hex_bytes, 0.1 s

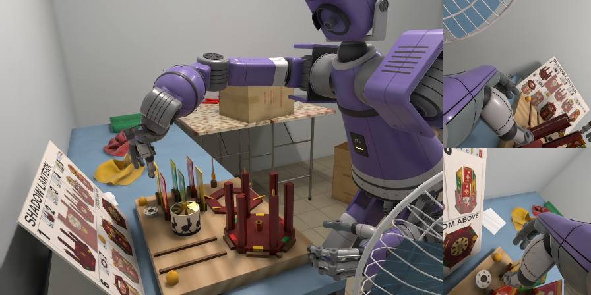R -219 316 789, -2 99 17, -63 -14 76, 52, tips 15 13 124, 24 80 125, 6 80 125, -10 40 66. L 174 373 530, -83 7 55, 55 -11 83, 70, tips 15 -4 124, 21 -89 126, 4 -89 125, -12 -90 122. Base. Camera 486, -2 32 95, 100 5 0

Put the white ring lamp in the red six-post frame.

8087F58698887AB88F757800800800800800800800800800800800800800800800800800800460800800800800800800800800800800800800800800800
